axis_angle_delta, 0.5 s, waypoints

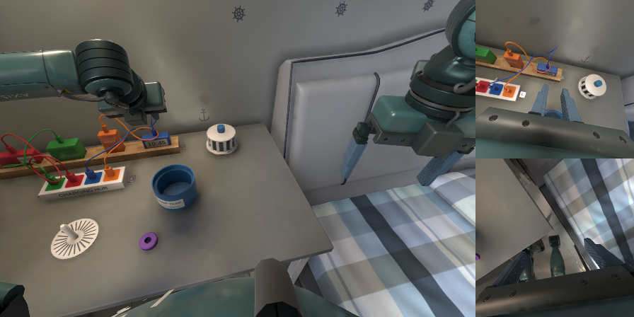R 369 -193 996, 0 0 -100, 0 -100 0, 110. L 507 279 976, 62 23 -75, 34 -94 0, 25. Base. Camera 111 11 1249, 71 10 -69, 14 -99 0

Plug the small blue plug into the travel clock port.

left position: -2.1 -1.8 2.8; rotation: 0.44 0.88 0.19 0.3
base: 0.0 0.0 0.0
